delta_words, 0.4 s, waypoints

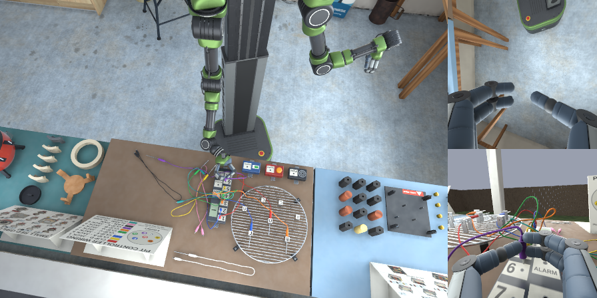R 4 1454 472, 11 -1 -99, -99 -9 -11, 2, tips 0 -9 126, 12 9 130, -12 11 130. L 805 1299 1076, -12 96 -27, 11 28 95, 23, tips 0 21 129, 12 -20 131, -12 -19 131. Base. Camera 2389, 0 91 41, 100 0 0

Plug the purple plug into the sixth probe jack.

R down 4 away 2 tipright 2 close 2t500508496i500492495m500492496 L left 1 up 1 tipaway 0 open 1t500501501i500499500m500499500 B500500500
